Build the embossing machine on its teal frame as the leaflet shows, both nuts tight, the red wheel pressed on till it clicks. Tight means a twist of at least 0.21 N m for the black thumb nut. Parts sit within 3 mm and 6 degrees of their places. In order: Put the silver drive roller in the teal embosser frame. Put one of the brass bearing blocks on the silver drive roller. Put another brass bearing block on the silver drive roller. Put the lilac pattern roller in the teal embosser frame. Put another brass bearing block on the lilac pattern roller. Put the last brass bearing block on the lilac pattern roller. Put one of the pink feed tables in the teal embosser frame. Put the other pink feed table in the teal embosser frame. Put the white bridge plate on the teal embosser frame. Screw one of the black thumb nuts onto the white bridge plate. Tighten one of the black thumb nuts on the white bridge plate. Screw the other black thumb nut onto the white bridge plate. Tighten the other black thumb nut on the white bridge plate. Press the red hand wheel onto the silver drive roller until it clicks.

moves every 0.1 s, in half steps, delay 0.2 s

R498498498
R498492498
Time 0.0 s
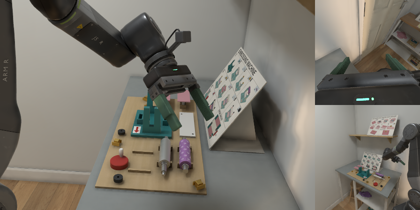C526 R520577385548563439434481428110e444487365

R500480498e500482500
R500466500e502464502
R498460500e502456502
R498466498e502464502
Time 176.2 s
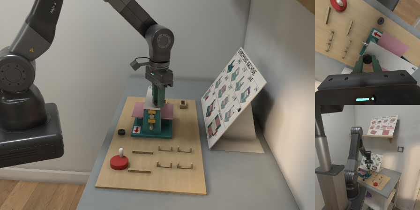C526 R503618489500600500451500587025e444487487

hold
R498498498502538500500
R498498498502578500500
R498498498502592500500
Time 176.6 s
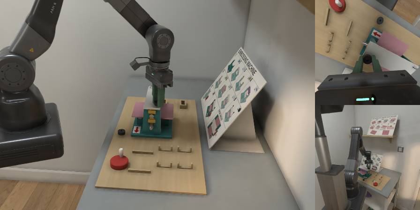C526 R503618489500600500456500590025e444487487

R498498500502590500500
R498498500502562500500
R498498500502530500500
R498498498502516498500
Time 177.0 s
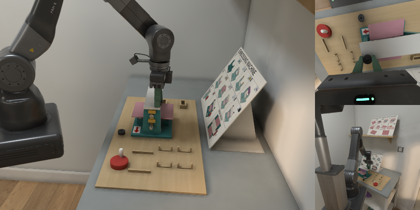C526 R503618489500600500519500598025e444487487

R498498498500512498500
R498498498500508500500
hold
hold
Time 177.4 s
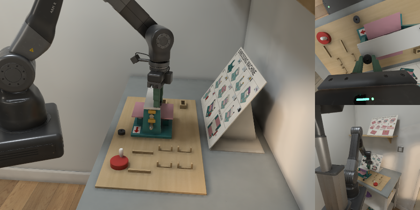C526 R503618489501600500529500596025e444487487

R498498498500526500500
R498498498500548500500
R498498498500542500500
R498498498500526500500
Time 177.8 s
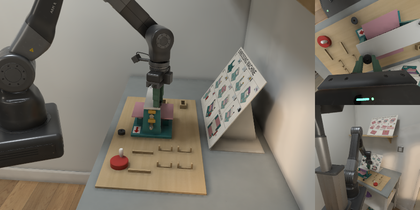C526 R503618489501600500541500591025e444487487

R498498498500516500500
R498498498500512500500
R498498498500510500500
hold
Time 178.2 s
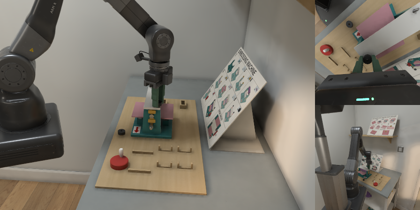C526 R503618489501600500555500584025e444487487

hold
R498498498500504500517
hold
hold
hold
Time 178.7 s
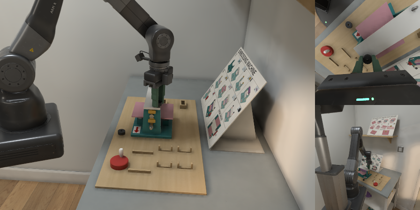C526 R503618489501600500557500582025e444487487

hold
hold
hold
hold
R486476500500492500500
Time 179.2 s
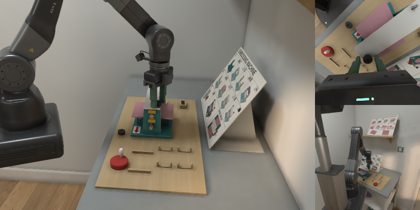C526 R503618489501600500558500582042e444487486

R468458502500482500500
R438468502500474500500
R416490502500466500500
R416514502500464500500
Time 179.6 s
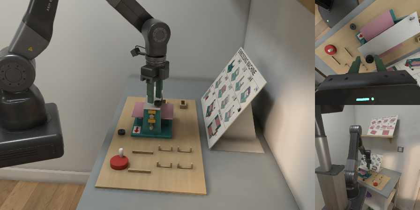C526 R498612489501600500550500586042e439484485

R426532500500464500500
R438550500500462500500
R448562500500462500500
R456574502500464500500
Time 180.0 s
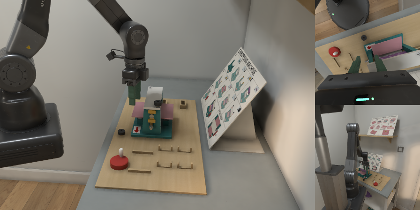C526 R481617489501600500525500597042e430480485

R462578500500466500500
R472564500500474500500
R484544500500482500500
R490526500500488500500
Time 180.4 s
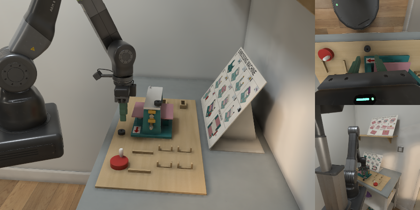C526 R472633490501600500498500600042e440486492

R494516500500494500500
R496508498500496500500
R496504498
hold
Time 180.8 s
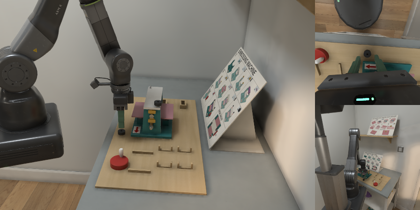C526 R470639490501600500490500600042e446491496

hold
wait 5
R500520500
R502538500
R502540500
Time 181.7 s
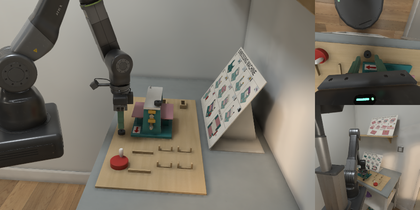C526 R470639490501600500490500599042e447491496

R500528500
R498516500
R498510500
hold
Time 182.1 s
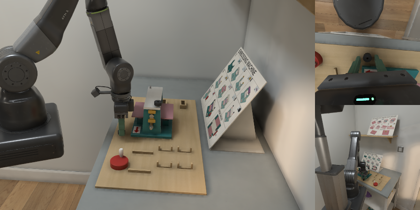C526 R471647490500600500490500599042e455498500

hold
hold
R498498498500500502460
R498498498500500502460
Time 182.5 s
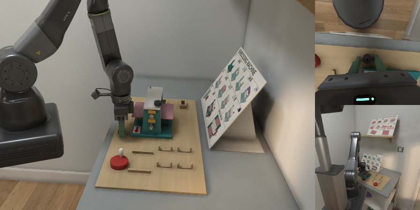C526 R471648490501600500490500599042e456499501

R500500500500500500460
R498500500500500498466
hold
hold
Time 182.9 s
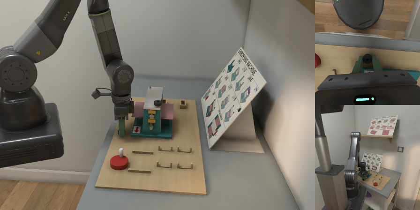C526 R471648490500600500490500599027e456499501

hold
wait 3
R500476506500492500500
R500454514500482500500
R500450524500472500500
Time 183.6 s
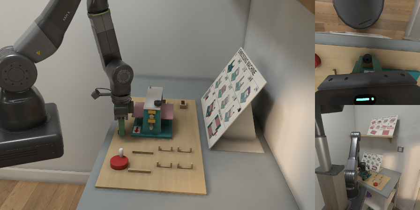C526 R471648490501600500490500599026e456499501

R500458530500466500500
R504460530500464502500
R506460530500464502500
R508462532502464500500
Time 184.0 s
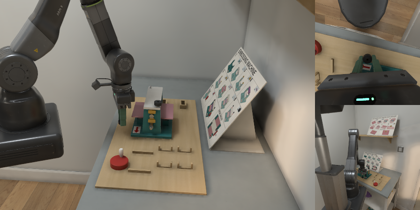C526 R471639495501600500470500596026e445491499

R508466532500462500500
R510466530500462500500
R512468530500464500500
R516470530500464500500
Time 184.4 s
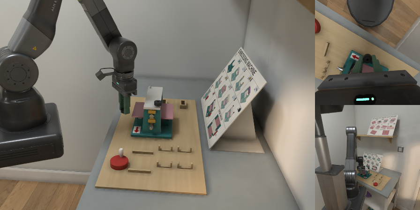C526 R473630502500600500445500583026e437486498

R518472532500464500500
R520472532502464500500
R520474530502464500500
R522476530500462500500
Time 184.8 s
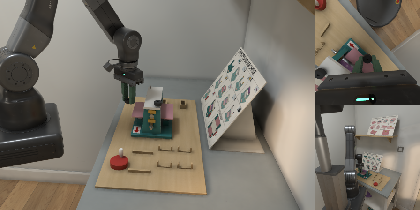C526 R476624509500600500424500565026e433484498

R524478532500462500500
R528478532500464500500
R530480530500464498500
R530482530500464498500
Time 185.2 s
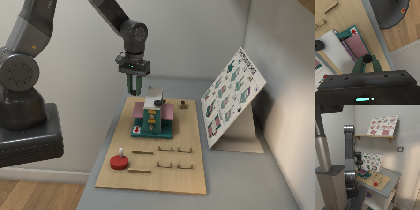C526 R481618516500600500408500540026e431484498

R532484530500464500500
R536486530500464500500
R536488528500464500500
R526490522502472500500
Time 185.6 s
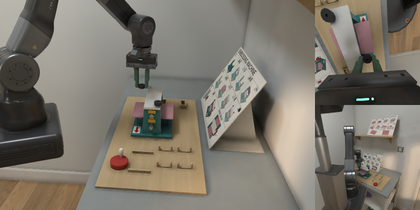C526 R489614523500600500401500513026e433485501

R518492514502482500500
R510494508500488498500
R506498504
R502498502500498500500
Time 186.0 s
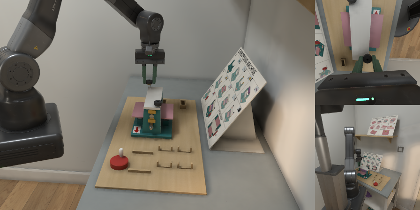C526 R495612528500600500400500492026e436487503

R500498500500498500500
hold
hold
hold
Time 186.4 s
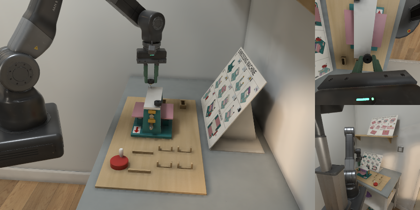C526 R496612529500600500401500488026e436487503

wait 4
R498502500
R498504500
R498504500
R498504500
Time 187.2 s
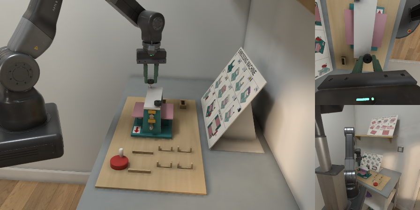C526 R496613529500600500401500488026e436488503

hold
R498502498
hold
hold
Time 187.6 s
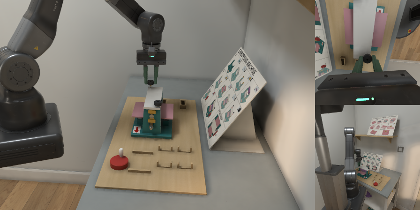C526 R496614529500600500401500488026e437488504

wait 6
R498500496
hold
R498502498
R498504500500498502500
R498506500
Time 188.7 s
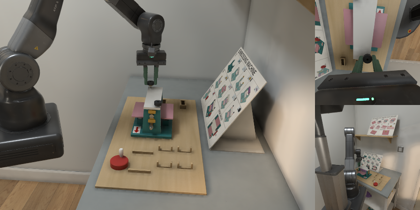C526 R496614529500600500401500488026e437488504

R498508498
R498506498
R498504498
R498502498
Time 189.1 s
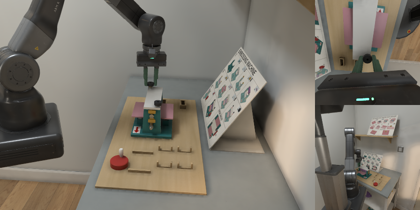C526 R496616529499600500401499487026e438489505

hold
hold
R500502498500544500500
R500502498500590500500
R500502498500604500500
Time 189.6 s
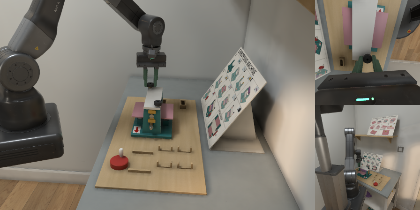C526 R496616529499600500401499488026e438489505

R500502498500604500500
R500502498500606500500
R500502498500606500500
R498502498500606500500
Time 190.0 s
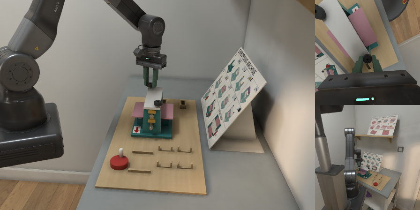C526 R496616529499600500417499556026e438489505

R498502498500606500500
R498502498500606500500
R498502498500606500500
R498502498500606500500
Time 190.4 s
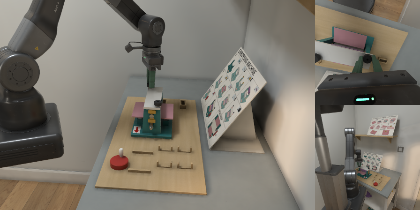C526 R496616529500600500482499598026e438489505

R498502498500606500500
R498502498500606500500
R498502500500606500500
R498502500500606500500
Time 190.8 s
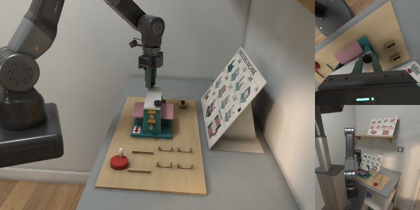C526 R496616528500600501558500581026e438489504

R498502500500606500500
R500502500500604500500
R500502500500604500500
R500502500500606500500
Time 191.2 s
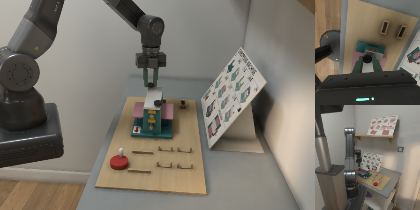C526 R496616528500600500599500515026e438489505

R500502500502600500500
R500502500502562500500
R500502500500522500500
hold
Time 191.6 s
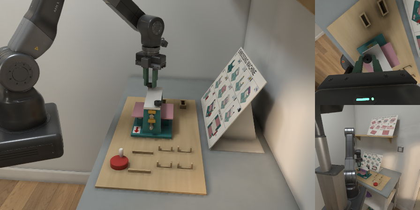C526 R496616528500600500581500442026e438489505

hold
R500502500500500500510
R500502500500500500507
hold
hold
